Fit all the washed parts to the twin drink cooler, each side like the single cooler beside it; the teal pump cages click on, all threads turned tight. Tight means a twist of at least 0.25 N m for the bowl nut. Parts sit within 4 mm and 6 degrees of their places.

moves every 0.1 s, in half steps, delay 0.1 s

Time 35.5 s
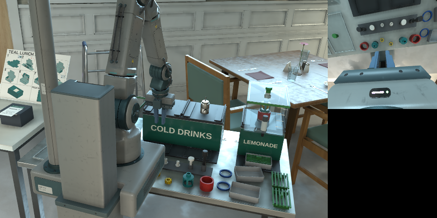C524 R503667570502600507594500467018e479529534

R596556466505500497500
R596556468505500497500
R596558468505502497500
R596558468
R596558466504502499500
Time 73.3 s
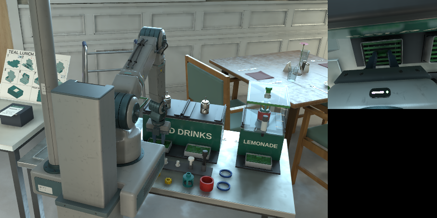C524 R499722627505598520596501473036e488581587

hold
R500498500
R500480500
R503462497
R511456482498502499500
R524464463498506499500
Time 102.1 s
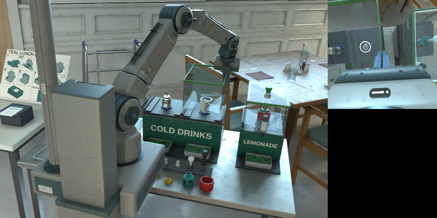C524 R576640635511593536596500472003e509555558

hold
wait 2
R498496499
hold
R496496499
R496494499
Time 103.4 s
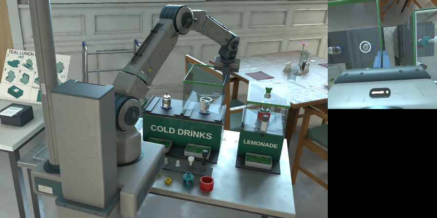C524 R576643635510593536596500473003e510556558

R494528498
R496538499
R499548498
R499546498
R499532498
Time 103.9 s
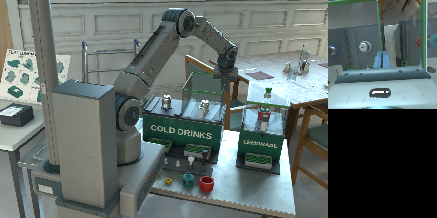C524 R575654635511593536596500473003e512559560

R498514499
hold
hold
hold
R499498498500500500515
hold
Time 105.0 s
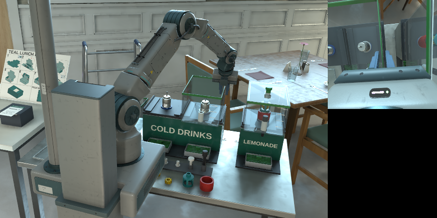C524 R575653635510593536596500473018e512559560

R491442502
R473454509
R442466522
R411480532498500501500
R395486538
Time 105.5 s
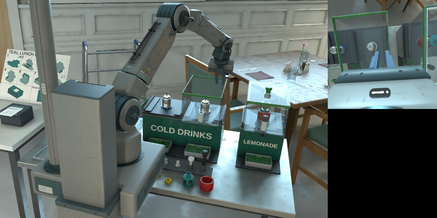C524 R565643639510593535596500473018e504553559

R390492539498500501500
R388496538
R388500540498502501504
R386506540
R388512540496500501500
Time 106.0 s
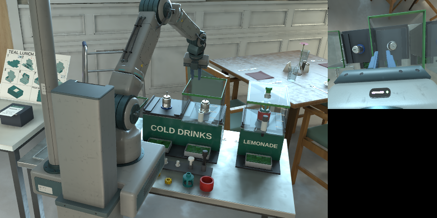C524 R536642649510594534596500472022e488548563

R388516538
R390522539
R390528539498502499500
R393534537498502501500
R395538538498502501500
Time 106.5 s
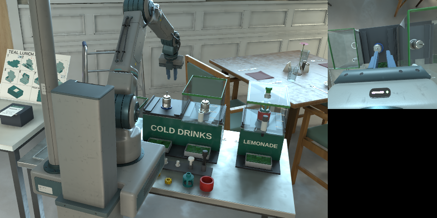C524 R508648659510594531596500471022e473550569

R396542538498502501500
R395542538
R395544536498500501500e437538533
R397544537498500501500
R397546537
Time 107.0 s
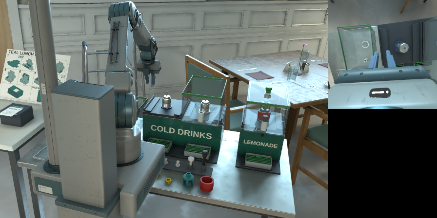C524 R482659669509595529595500470022e458559577

R396544538498500499500
R397544537498502501500
R397544537
R397544537
R397544537498500499500
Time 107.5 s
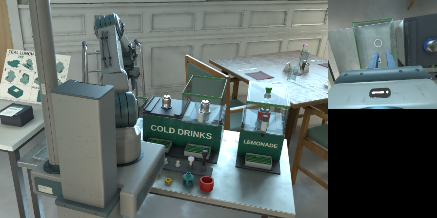C524 R455670678509596528595500469022e444573584

R399546537498500501500
R401550536
R417550530
R440548521500500500500
R470536513
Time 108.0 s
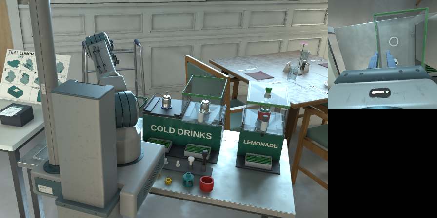C524 R433683686509596526595500469022e435593589

R490518506
hold
hold
hold
hold
hold
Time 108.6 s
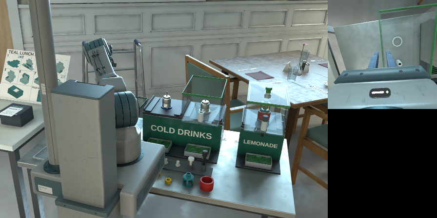C524 R432685687509596526595500469022e434595590

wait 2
R500516500
R501532498
R501542498
R501540498
R501540498
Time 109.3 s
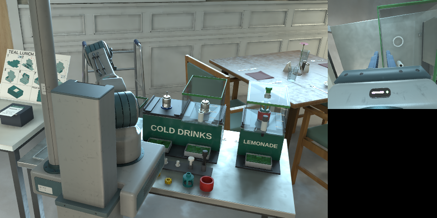C524 R432692687509596526595500469022e434600591

R500538500
R500534500
R500530500
R500518500
hold
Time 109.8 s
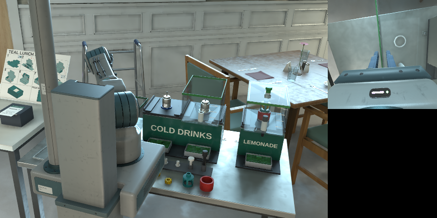C524 R432700687509596526595500469022e434606592

hold
R500498500500500500478
hold
R500500500
hold
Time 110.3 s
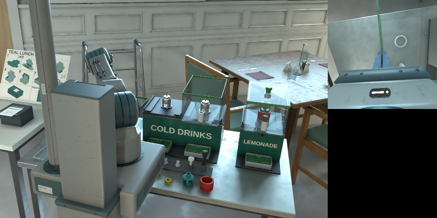C524 R432700687509596526595499469003e434606592

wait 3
R500478500
R501450498
R502412499
R505386495
R505376495499498496500
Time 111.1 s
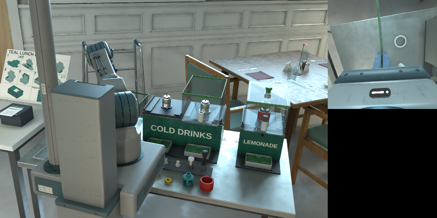C524 R432687686507596526595501469003e435595590

R508378494
R513382491
R517382490501498496500
R525386486
R538392481e508434469
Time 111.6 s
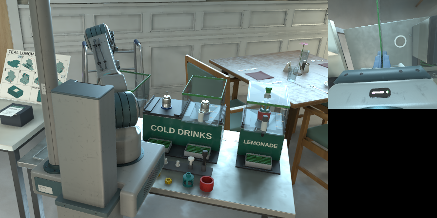C524 R435657685507596526595501470003e438577584

R555402471
R569412467499498496500
R581422462
R588432459499498496500
R592442457
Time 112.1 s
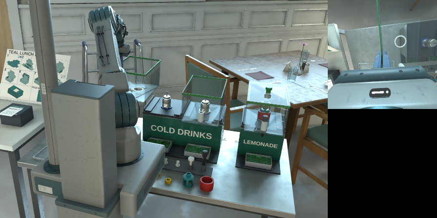C524 R452637676506596527596502471003e445559575

R595450455
R597462454499500496500
R600474452
R595490453499498496500
R586502457
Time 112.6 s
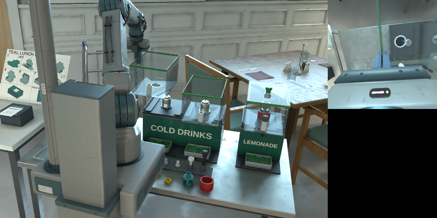C524 R477630665506596527596502473003e457547566

R560520470
R532532482
R508540494
R501540498
R499526498
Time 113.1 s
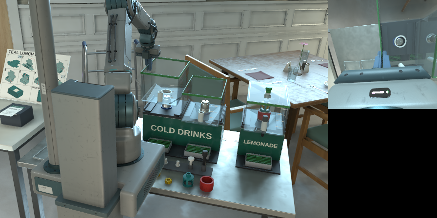C524 R485638661506596527596502473003e461547566

R503508497
hold
hold
hold
R500494500498500493500
hold
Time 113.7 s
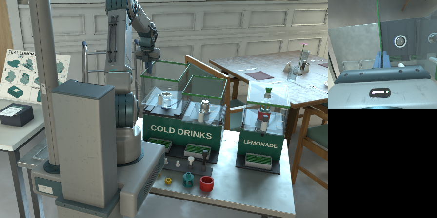C524 R485640661506596527596501473003e460548567

hold
hold
hold
hold
hold
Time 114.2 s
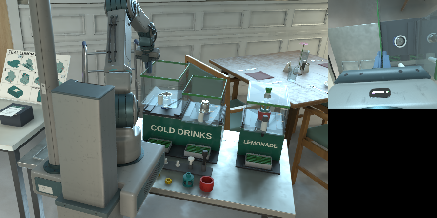C524 R485640661507596526596500473003e460548567

R501494496
hold
hold
hold
R502508499500500494500
R501520496500498492500
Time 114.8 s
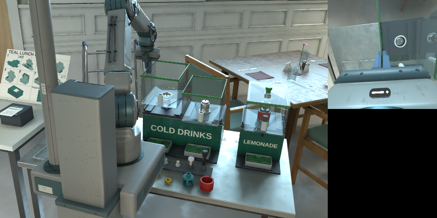C524 R485640661508596526596500473003e460548567

R501528496
R499528498
R501538498
R501550498e494520521
R502546499e494520521
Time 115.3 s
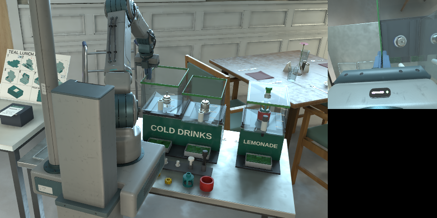C524 R485651661509596527596499474003e460551570

R503532497e494516515
R501512496e492510508
Re491504504
R501496498
hold
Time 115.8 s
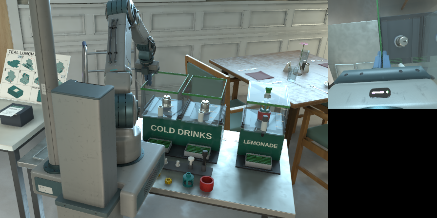C524 R485656661509596526596499473003e460553572

R502500499500500500515
hold
hold
R498502499
R498498499
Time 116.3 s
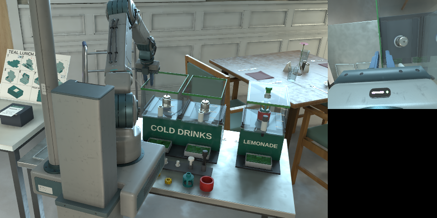C524 R485656661508596526596499473018e460553572

R500476500e489492493
R501452498
R499442496
R498446485
R489458456498492501500
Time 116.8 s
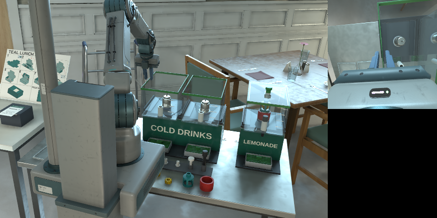C524 R485646660509596527596499473018e459549568

R479468424496482501500
R472480397494476500500
R468490388494474500540
R467502383491472502540
R469510384489468501536
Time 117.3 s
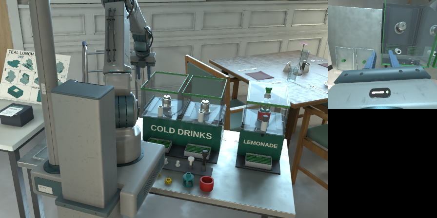C524 R478641635503597523600499493058e460535550

R472528387489466501500
R472548395490464499500
R474568404490464499500
R477582415488466499500
R481592424490468499500
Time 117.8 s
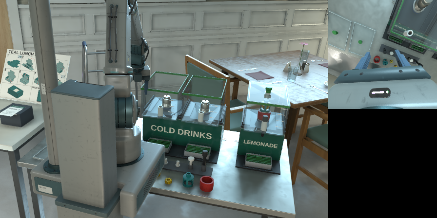C524 R471654609497599515597499524072e463531542

R483596431490468497500
R485598434490468497500
R485598434490468497500
R485598434493470496500
R485598434495470497500
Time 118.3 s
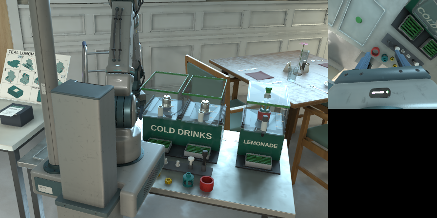C524 R467679592497600506587500550072e466539556

R483598433495472497500
R485598434493476496500
R487600441495478497500
R489600449495480497500
R493586465496486499500
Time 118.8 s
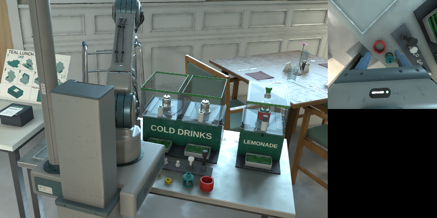C524 R463705577500600500574500567072e465558576

R496564482
R498534493e508536525
Re504512507
hold
hold
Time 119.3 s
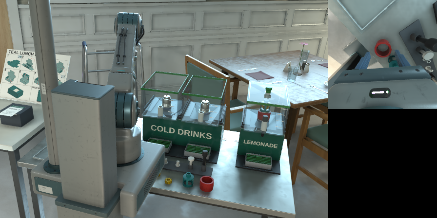C524 R463714574500600500572501569072e465567583

hold
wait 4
R501500502
hold
hold
hold
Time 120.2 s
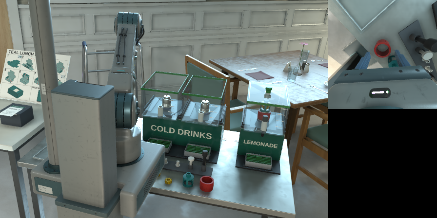C524 R463713575500600500572501569072e465567583

R502514501
R504526501
R504534501
R502534501
R500532500
R500526500
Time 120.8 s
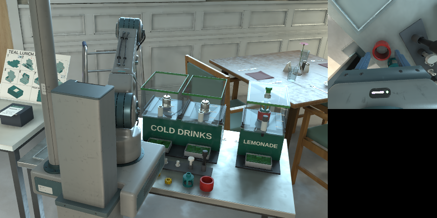C524 R463720575500600500572501569072e466575587

R500516500
hold
hold
R500500500500498500460
R500500500500500500460
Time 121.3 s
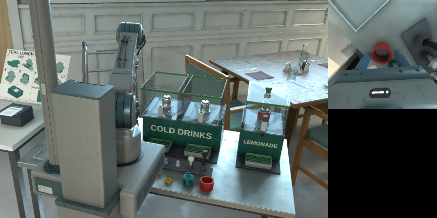C524 R463723575500600500572501569072e467577588

R500500500500500500460
R501498498500500500490
R501498498500500500490
R500500500500500500490
hold
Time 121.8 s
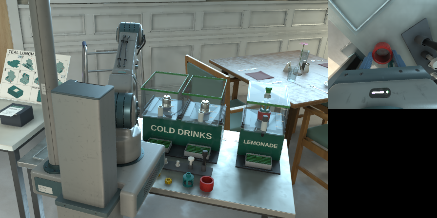C524 R463723575500600500572500569056e467577588

hold
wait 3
R500474500
R501446502
R508416510501494498500
R513400520500488500500
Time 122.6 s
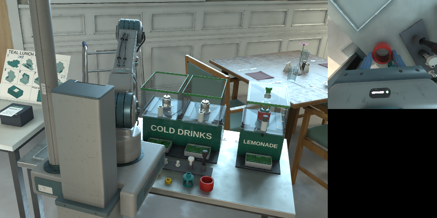C524 R464716575500600500572500570056e466567583

R520390532500482500500
R528392541500480500500
R531394548500476500500
R530398550500474500500
R530398550500474500500e511438422
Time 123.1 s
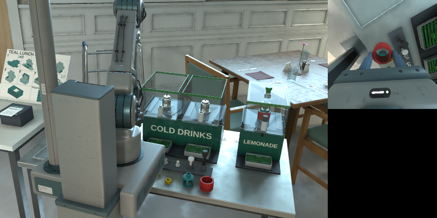C524 R469689585500600500559500581056e469543561

R532398550500472500500e509448428
R529398553500470500500e512458433
R532398552501470498500e517466438
R532398552501468498500e514474448
R533400554500468500500e511480458
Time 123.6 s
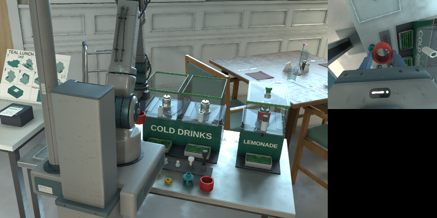C524 R477663597500600500536500593056e472532544

R534404559500468500500
R535408563500466500500
R537416570500464500500
R541428579500462500500
R548454592500460500500
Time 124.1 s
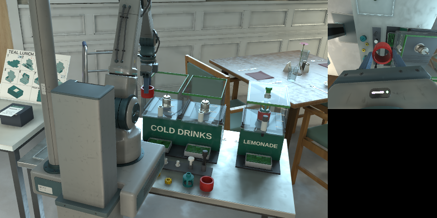C524 R486640613500600500506500600056e476532542

R550480600502460501500
R549508604502464501500
R548524606502468501500
R547538604502470501500
R545546601502472501500
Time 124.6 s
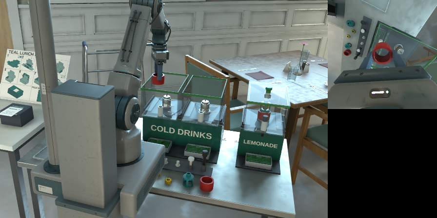C524 R498638639500600499474500597056e486547562

R542556596502474499500
R540562589501476498500
R529568568501482498500
R518570542502490501500
R507564519
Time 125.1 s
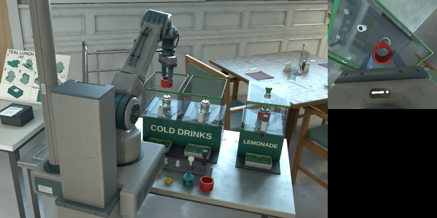C524 R508653660500600499455501589056e493569579

R503554505
R500532500
R498512499
hold
hold
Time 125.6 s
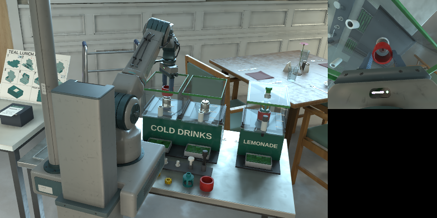C524 R509662661500600500455500589056e493572580

R500500500
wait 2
R498514501498500499500
R497526503
R498532501499498498500
R500528500
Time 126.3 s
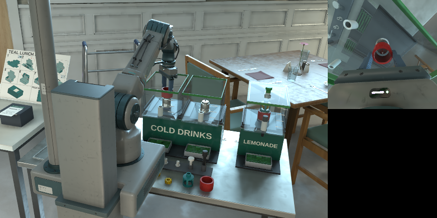C524 R508667662500600499454501589056e493575582

R498534499498500499500
R500542500
R500542500
R502530501
R501516498
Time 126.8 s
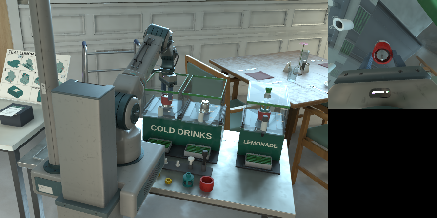C524 R508676662501600498454502589056e493579584

hold
hold
R502504501501546498500
R502506501501590498500
R502506501501614498500e466496510
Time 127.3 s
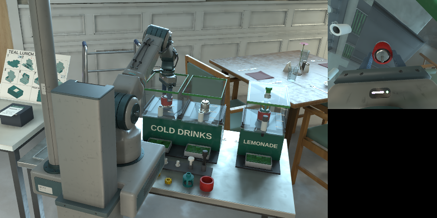C524 R508676662500600498482502598056e492579585

R502506501501616498500
R502506501501618496500
R502506501501618496500
R502506501499618496500
R502506501499618498500
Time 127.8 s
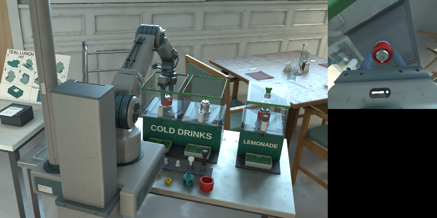C524 R508676662500600499573501568056e485579587

R502506501499618498500
R500506500499618496500
R500506500499618496500
R500506500499618498500
R501506498499618496500
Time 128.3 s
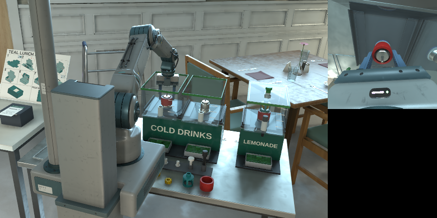C524 R508676662499600499596500473056e478580588

R501506498499618496500
R501508498497618497500
R500508500497618497500e464520511
R501508498497618497500
R501508498497618497500
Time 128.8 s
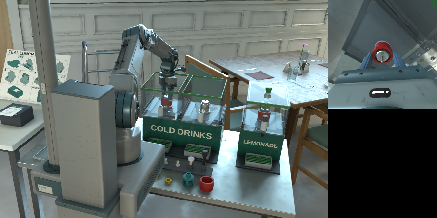C524 R508676662500600500527500404056e471582590

R501508498497618497500
R500508500497618497500
R500508500496618499500
R500508500496618499500
R500508500496618499500
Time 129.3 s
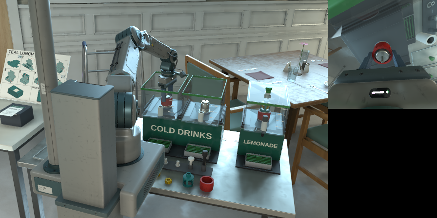C524 R508676662501600500433501426056e465585592

R500508500496610499500
R500508500496572501500
R500508500498532501500
hold
hold
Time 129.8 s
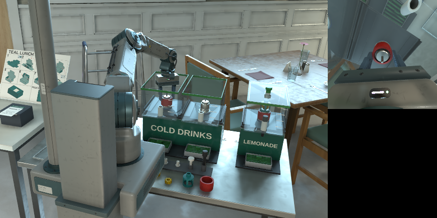C524 R508676662501600500405501470056e463587592

R500508500498500501510
hold
hold
hold
R501498498500492500500
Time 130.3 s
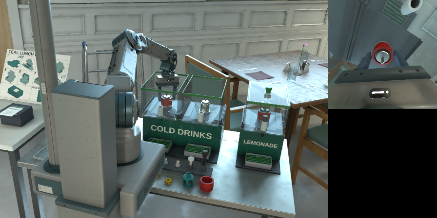C524 R508677662501600499405500470066e463588593

R500500500500456500500e504496499
R500500500499414502500
R500498500499390502500
R502498501499384502500
R500498500499384502500e516488494
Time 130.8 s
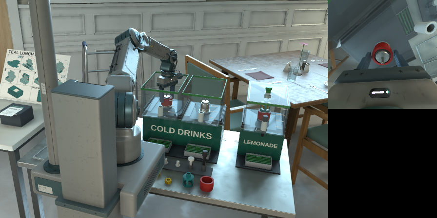C524 R508677662501600498446499416066e467585592

R500500500499384502500
R500500500499384502500
R500498500501384502500
R500498500501384502500
R501500498499384502500
